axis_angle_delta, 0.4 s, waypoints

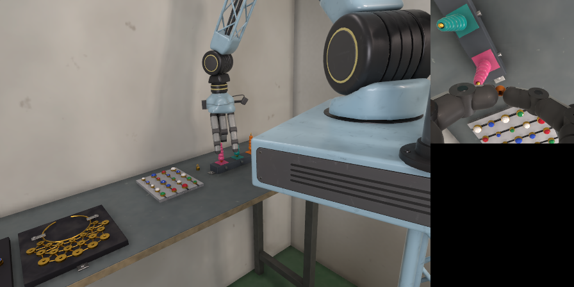R 586 -211 135, 1 0 -100, -73 68 -1, 5, tips 0 -17 158, 30 98 175, 0 11 160, -30 97 176. Base. Camera -55 582 457, 62 -72 -31, -77 -63 -7

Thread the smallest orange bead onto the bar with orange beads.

position: -0.9 -10.1 1.8; rotation: 0.06 0.09 -0.99 2.8; gripper: 0.0; thumb: 0.0 0.4 -0.2; index: 0.0 -0.4 0.1; middle: 0.0 -0.6 -0.3; ring: 0.0 -0.3 0.0
base: 0.0 0.0 0.0
